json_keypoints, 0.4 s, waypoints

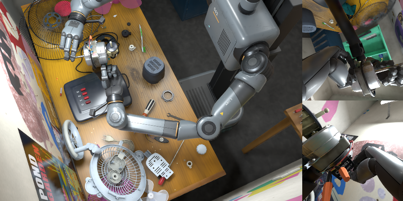R 735 -38 403, 45 67 -59, 21 56 80, 5, tips 16 35 124, 24 55 125, 6 58 125, -13 40 67. L 629 4 371, 6 -73 68, 37 65 67, 0, tips 17 -39 107, 25 -54 109, 6 -45 64, -14 -43 56. Base. Camera 675 587 1384, -16 -35 -93, -94 33 4
{"right": {"points": [680.9, -118.9, 473.4, 732.5, -45.3, 392.9, 737.9, -31.1, 413.3], "thumb": [16.4, 34.6, 123.7], "index": [24.2, 55.4, 124.9], "middle": [5.6, 57.8, 124.9], "ring": [-13.1, 40.4, 66.9]}, "left": {"points": [621.9, 91.9, 289.6, 632.2, 10.4, 377.7, 624.8, -2.5, 364.4], "thumb": [16.5, -39.1, 106.7], "index": [24.5, -53.5, 109.2], "middle": [5.6, -45.0, 63.5], "ring": [-13.5, -42.6, 56.5]}, "base": [0.0, 0.0, 0.000]}

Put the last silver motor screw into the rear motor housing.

{"right": {"points": [679.7, -118.3, 474.3, 732.0, -43.2, 396.0, 736.2, -32.1, 412.1], "thumb": [21.4, 67.4, 108.3], "index": [23.1, 40.6, 117.9], "middle": [5.6, 40.9, 116.4], "ring": [-13.1, 40.4, 63.9]}, "left": {"points": [621.5, 93.9, 290.7, 631.8, 12.5, 378.9, 624.4, -0.5, 365.4], "thumb": [18.6, -47.1, 102.8], "index": [23.5, -40.6, 99.3], "middle": [5.6, -45.1, 63.6], "ring": [-13.4, -42.3, 56.7]}}
